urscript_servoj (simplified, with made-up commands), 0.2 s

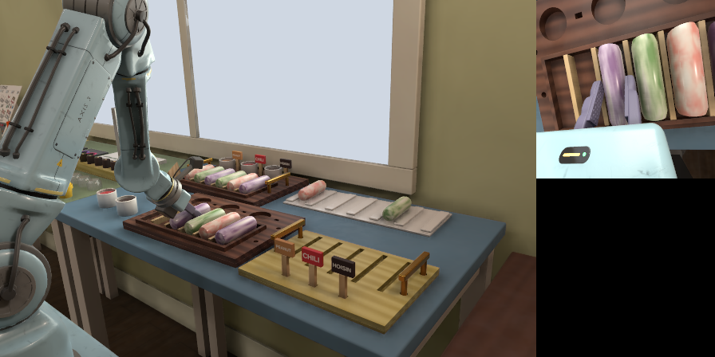R joints 4 29 32 138 57 -44 158, 508 134 52, 70 3 -72, 4 -100 -1, 31. Torso joints 487. Base. Camera -89 -628 415, 72 63 -29, 65 -76 -5
servoj([0.0764, 0.5041, 0.5626, 2.4051, 0.9887, -0.7684, 2.7644])
rq_move(145)
set_torso([0.487])
set_base([0.000, 0.000, 0.0000])

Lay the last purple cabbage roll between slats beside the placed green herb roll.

rq_move(106)
